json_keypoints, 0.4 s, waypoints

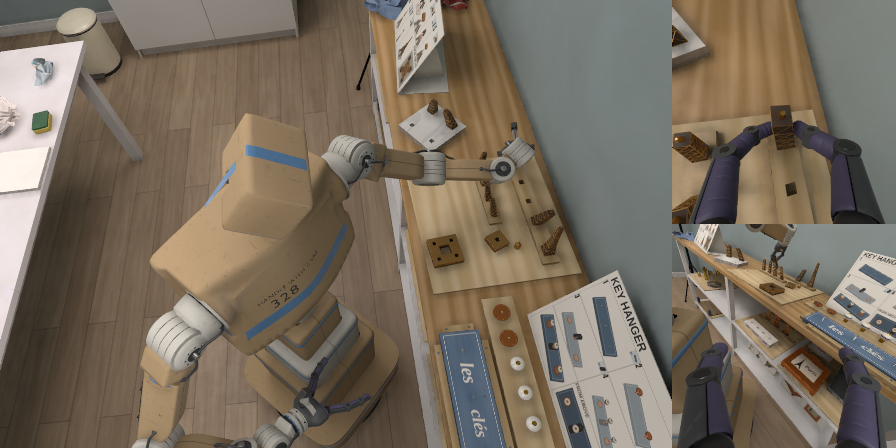R 269 -93 124, 11 94 -33, 98 -5 19, 126, tips 0 -74 146, 0 74 147. L 246 818 89, -21 63 -75, 77 58 26, 17, tips 0 16 145, 0 -17 146. Base. Camera 525 -252 1381, -38 34 -86, 77 63 -9
{"right": {"points": [255.8, -205.7, 164.0, 197.6, -89.5, 110.6, 340.9, -96.8, 138.2], "thumb": [0.0, -74.4, 146.1], "index": [0.0, 73.6, 146.7]}, "left": {"points": [271.8, 743.4, 179.2, 260.3, 829.0, 94.0, 231.8, 807.7, 84.4], "thumb": [0.0, 16.3, 144.5], "index": [0.0, -17.1, 145.8]}, "base": [0.0, 0.0, 0.000]}

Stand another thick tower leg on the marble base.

{"right": {"points": [255.7, -205.8, 163.8, 197.6, -89.6, 110.4, 340.8, -97.0, 138.2]}, "left": {"points": [275.1, 739.3, 250.5, 257.8, 820.7, 163.4, 240.6, 807.8, 157.6], "thumb": [0.0, -6.6, 133.6], "index": [0.0, 18.7, 125.5]}, "base": [0.6, -0.2, -0.001]}
